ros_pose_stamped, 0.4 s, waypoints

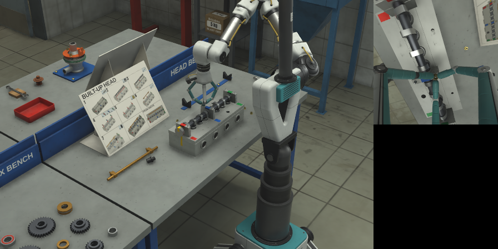R 404 42 119, 0 0 -100, 73 -68 1, 10, tips 0 -12 167, 10 5 167, -10 5 167. Base. Camera -991 1597 1388, 58 -60 -54, -73 -69 -2
pose: {position: {x: 0.4036, y: 0.0415, z: 0.1195}, orientation: {x: 0.918, y: 0.398, z: 0.001, w: 0.002}}
gripper: {position: 0.0100}
thumb: {thumb_x: 0.0000, thumb_y: -0.0115, thumb_z: 0.1673}
index: {index_x: 0.0103, index_y: 0.0051, index_z: 0.1675}
middle: {middle_x: -0.0097, middle_y: 0.0054, middle_z: 0.1673}
base: {forward: 0.0000, left: 0.0000, turn_left: 0.000}

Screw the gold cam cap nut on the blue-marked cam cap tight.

pose: {position: {x: 0.4039, y: 0.0407, z: 0.1186}, orientation: {x: 0.580, y: 0.815, z: 0.001, w: 0.000}}
gripper: {position: 0.0148}
thumb: {thumb_x: 0.0000, thumb_y: -0.0145, thumb_z: 0.1663}
index: {index_x: 0.0124, index_y: 0.0067, index_z: 0.1667}
middle: {middle_x: -0.0121, middle_y: 0.0068, middle_z: 0.1671}
base: {forward: -0.0001, left: 0.0000, turn_left: 0.000}
